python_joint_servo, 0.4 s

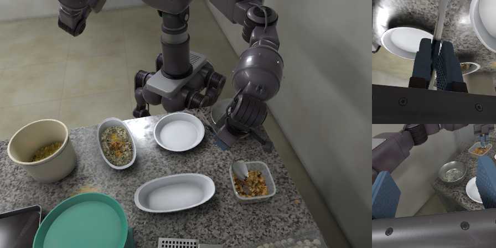R joints 64 16 -19 125 -105 62 11, 456 98 1289, -1 100 -7, 99 0 -15, 94. L joints 62 73 -52 46 -74 91 69, 648 610 964, -4 -32 -95, 100 -10 0, 11. Torso joints 217. Camera 1116 798 1594, -55 -38 -74, -55 84 -2
right.servo_j([1.122, 0.285, -0.340, 2.186, -1.839, 1.078, 0.187])
right.gripper.move(0.094)
left.servo_j([1.084, 1.268, -0.901, 0.798, -1.295, 1.580, 1.206])
left.gripper.move(0.011)
torso.move(0.217)

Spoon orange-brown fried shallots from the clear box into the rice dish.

left.servo_j([1.069, 1.215, -0.906, 0.697, -1.295, 1.561, 1.131])
left.gripper.move(0.000)
